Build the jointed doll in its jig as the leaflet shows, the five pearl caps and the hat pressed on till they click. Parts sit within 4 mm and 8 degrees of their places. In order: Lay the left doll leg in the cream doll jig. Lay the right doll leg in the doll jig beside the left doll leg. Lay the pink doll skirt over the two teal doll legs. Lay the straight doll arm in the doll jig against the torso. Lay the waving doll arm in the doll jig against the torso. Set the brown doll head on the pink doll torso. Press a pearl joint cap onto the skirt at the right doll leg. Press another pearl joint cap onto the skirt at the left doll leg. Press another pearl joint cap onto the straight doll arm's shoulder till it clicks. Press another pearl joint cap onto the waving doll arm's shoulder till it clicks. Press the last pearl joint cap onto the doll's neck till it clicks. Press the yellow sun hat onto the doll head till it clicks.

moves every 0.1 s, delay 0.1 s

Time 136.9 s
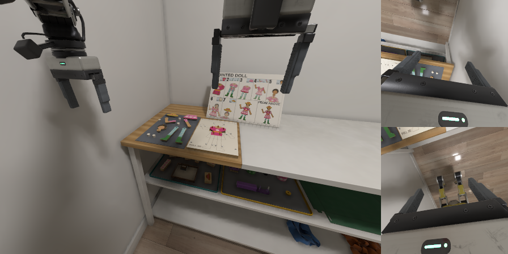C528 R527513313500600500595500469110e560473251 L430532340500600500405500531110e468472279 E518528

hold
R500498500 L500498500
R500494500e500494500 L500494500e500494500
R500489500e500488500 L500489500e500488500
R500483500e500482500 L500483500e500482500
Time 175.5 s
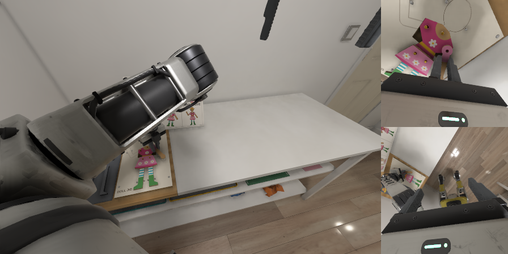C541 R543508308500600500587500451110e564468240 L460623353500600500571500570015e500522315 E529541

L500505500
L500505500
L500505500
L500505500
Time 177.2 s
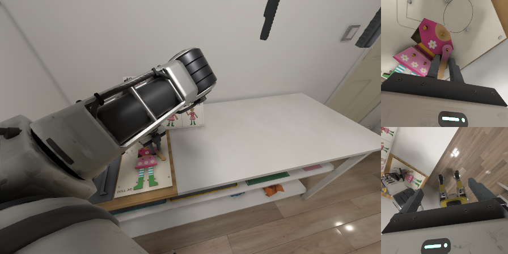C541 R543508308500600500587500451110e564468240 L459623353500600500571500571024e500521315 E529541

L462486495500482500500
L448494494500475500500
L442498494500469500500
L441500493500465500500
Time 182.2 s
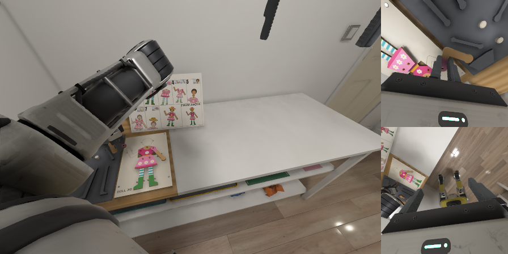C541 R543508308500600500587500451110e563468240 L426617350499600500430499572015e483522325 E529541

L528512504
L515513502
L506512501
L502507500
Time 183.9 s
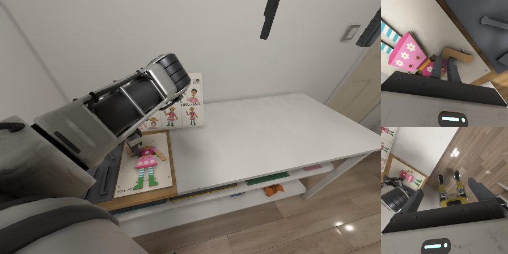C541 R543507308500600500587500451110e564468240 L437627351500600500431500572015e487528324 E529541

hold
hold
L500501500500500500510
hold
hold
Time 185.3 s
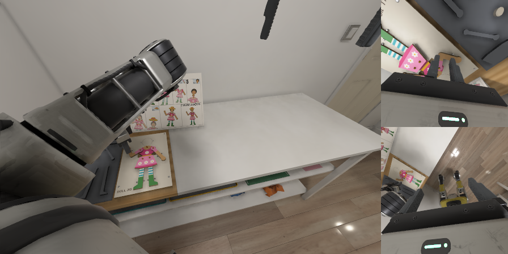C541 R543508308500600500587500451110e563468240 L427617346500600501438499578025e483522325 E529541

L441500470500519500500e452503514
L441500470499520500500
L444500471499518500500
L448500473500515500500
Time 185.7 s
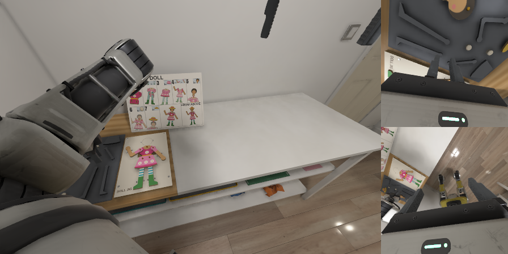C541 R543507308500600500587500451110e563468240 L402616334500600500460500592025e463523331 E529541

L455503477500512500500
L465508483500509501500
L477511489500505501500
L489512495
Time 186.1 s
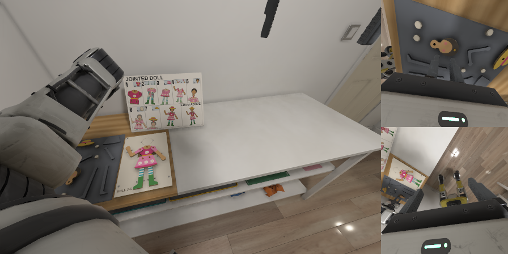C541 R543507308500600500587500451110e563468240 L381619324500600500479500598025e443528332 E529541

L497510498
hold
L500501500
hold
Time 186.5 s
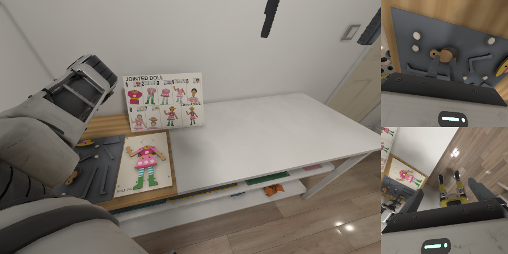C541 R543507308500600500587500451110e563468240 L380622323500600500479500598025e441530332 E529541

hold
L500501500500500500540
L500502500500500500540
L500502500500500500540
L500502500500500500527
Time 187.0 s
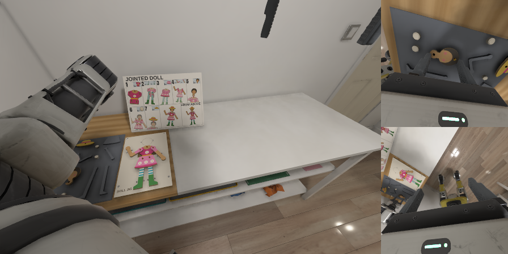C541 R543507308500600500587500451110e563468240 L380622323500600500479500598073e441530332 E529541

L499505500
L499508500
L499510500
L499509500
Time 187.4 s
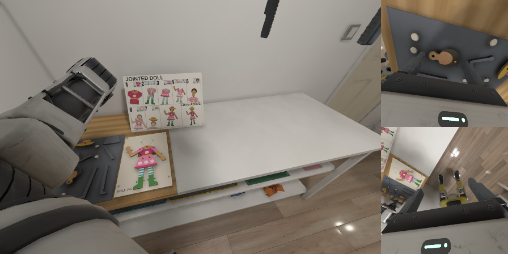C541 R543507308500600500587500451110e563468240 L379625323500600500479500598090e440531332 E529541

L500507500
L501504500
L500502500
hold
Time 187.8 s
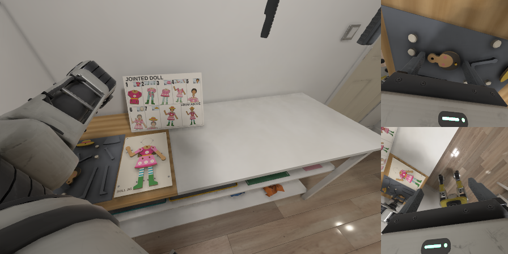C541 R543507308500600500587500451110e563468240 L379627323500600500479500598090e439533332 E529541

hold
hold
L500500500500500500478
hold
hold
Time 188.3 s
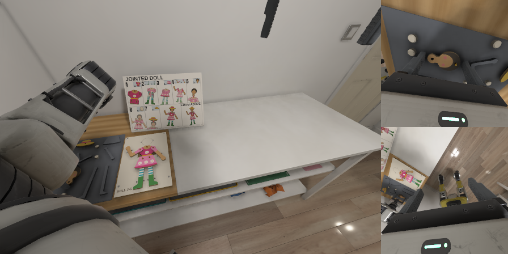C541 R543507308500600500587500451110e563468240 L379627323500600500479500598076e439533331 E529541

hold
L500496500
L500490500500500500490
L503482502
L509474506
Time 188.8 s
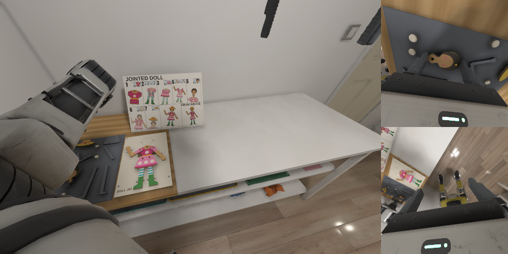C541 R543507308500600500587500451110e563468240 L379626323500600500479500598076e440532332 E529541

L521475515
L537485525
L549495533
L555499537
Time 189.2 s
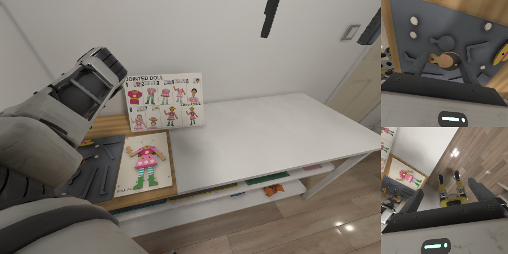C541 R543507308500600500587500451110e563468240 L388616329500600500479500598076e451526333 E529541

L556500538
L556500537
L555500537
L556500538
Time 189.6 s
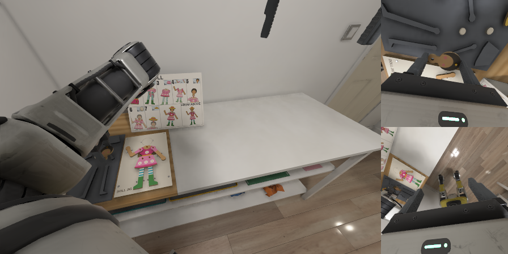C541 R543507308500600500587500451110e563468240 L415616347500600500479500598076e476523328 E529541

L554501536
L550500534
L543503529
L533509522
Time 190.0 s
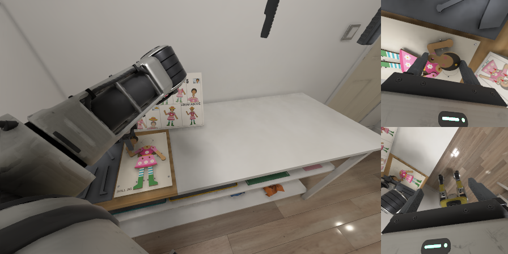C541 R543507308500600500587500451110e563468240 L435616360500600500479500598076e486524324 E529541

L522513515
L510514507
L503510502
L500505500
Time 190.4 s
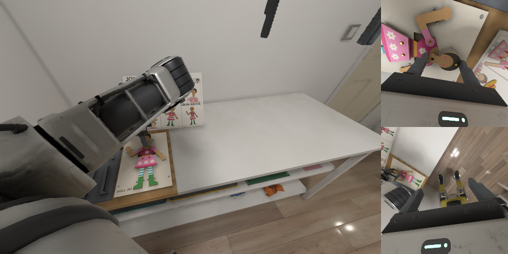C541 R543507308500600500587500451110e563468240 L446621366500600499479500598076e489529323 E529541

hold
hold
hold
L500502500
L499504500500501500500
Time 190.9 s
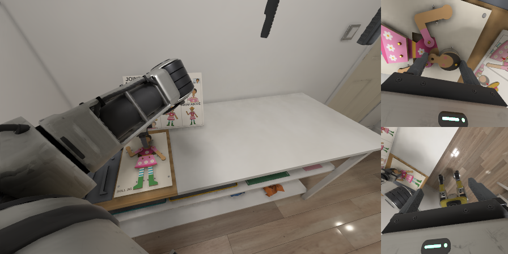C541 R543507308500600500587500451110e563468240 L446622367500600500479500598076e489530323 E529541

L499505500
L500505500
L500506500
L500506500
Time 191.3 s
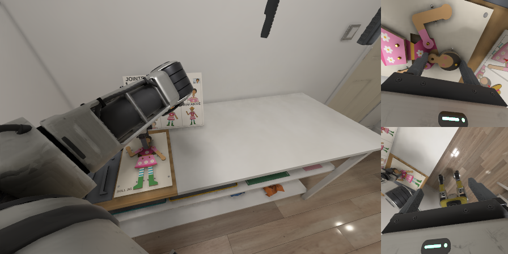C541 R543507308500600500587500451110e563468240 L445625367500600500480500598076e489531323 E529541

L500505500
L500505500
hold
hold
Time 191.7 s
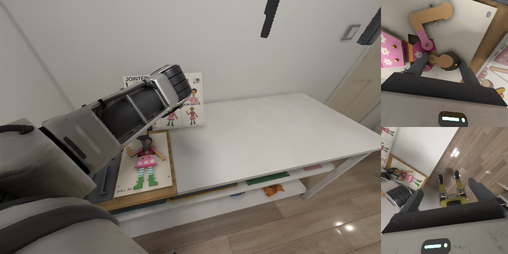C541 R543507308500600500587500451110e563468240 L445627367500600500480500598076e488533323 E529541

hold
L500501500500500500510
hold
hold
L500500500
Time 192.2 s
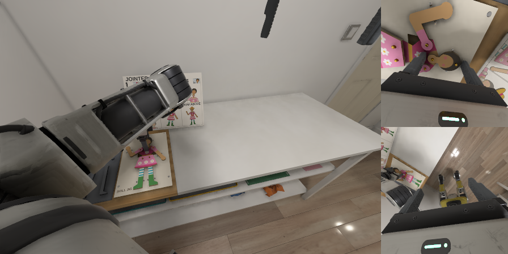C541 R543507308500600500587500451110e563468240 L445627367500600500480500598086e488533323 E529541

L500497500
L500491500e500491500
L498483498
L493475493500502500500
L483477483500505500500
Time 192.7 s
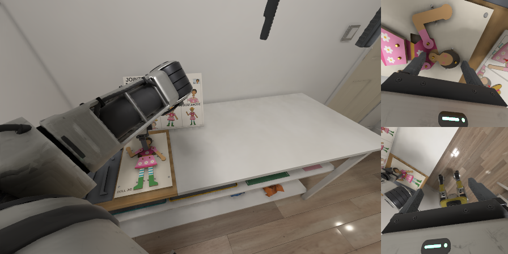C541 R543508308500600500587500451110e564468240 L445624366500600500480500598086e488530323 E529541

L471486470500509500500
L461495461500512500500
L457499456500515500500
L455500454500517500500
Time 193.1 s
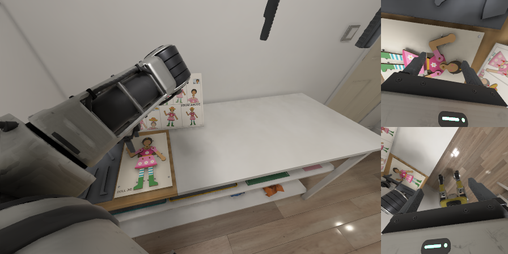C541 R543508308500600500587500451110e564468240 L431617353500600500495500600086e484522325 E529541

L455500454499519500500
L455500454499520501500
L455500454500520501500e462501511
L455500454500520500500
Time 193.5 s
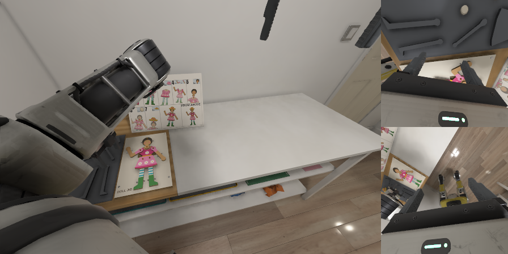C541 R543508308500600500587500451110e564468240 L414617335500600500519500598086e474522329 E529541

L455500454499519500500
L457500456499517500500
L460500459500514500500
L467504466500510500500
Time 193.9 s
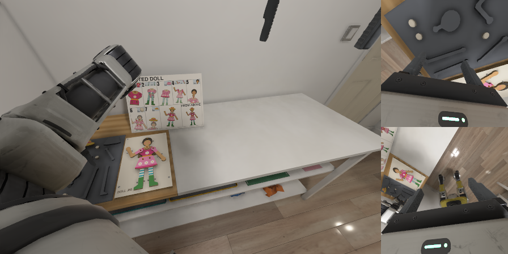C541 R543508308500600500587500451110e564468240 L393617314500600500547500588086e450527333 E529541

L475510474500507501500
L484514484500505501500
L493514493
L498510498
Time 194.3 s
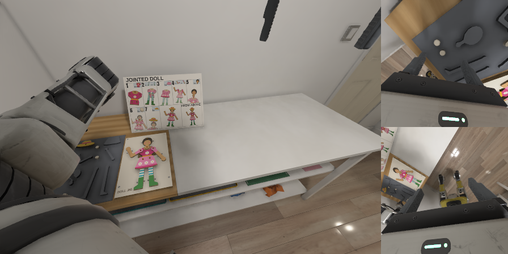C541 R543508308500600500587500451110e564468240 L383622304500600500555500583086e440532332 E529541

hold
hold
L500500501
hold
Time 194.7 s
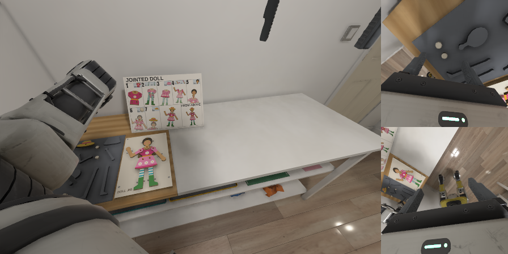C541 R543508308500600500587500451110e564468240 L383624304500600500555500583086e440533332 E529541

L500501500500500500460
L500503500500500500460
L499506500500500500460
L499509500500500500478
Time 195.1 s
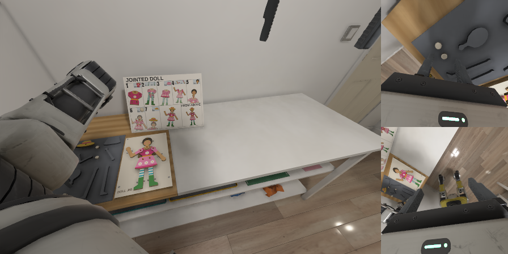C541 R543508308500600500587500451110e564468240 L383625304500600500555500583041e439534331 E529541

L499510500
L499510500
L500509500
L500506500
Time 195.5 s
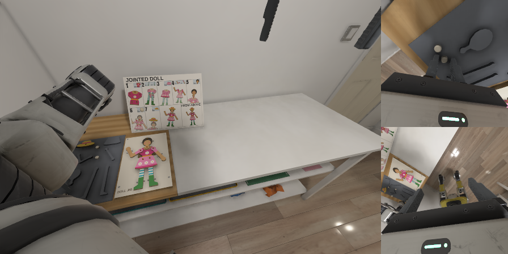C541 R543508308500600500587500451110e564468240 L383629304500600500555500583028e438535331 E529541

L500503500
hold
hold
L500500501500500500480
hold
